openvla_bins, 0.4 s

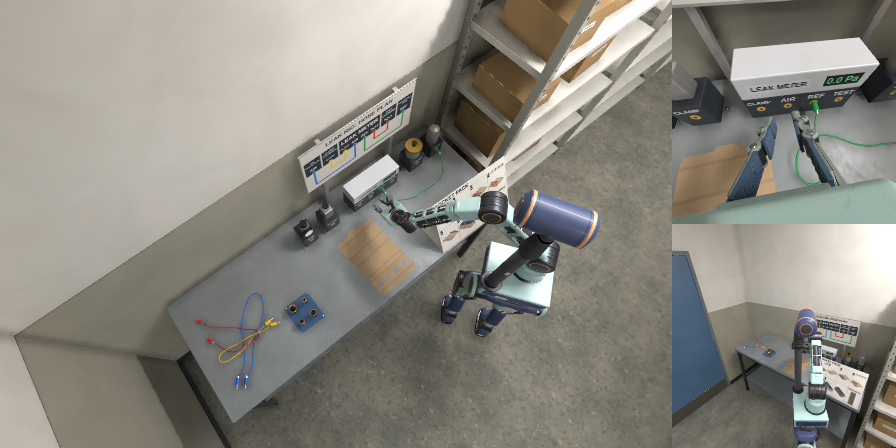R 205 -92 1880, -31 -31 90, 74 -67 3, 29. Base. Camera 2737, -6 -38 -92

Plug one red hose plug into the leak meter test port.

76 199 108 129 106 114 53 128 128 128
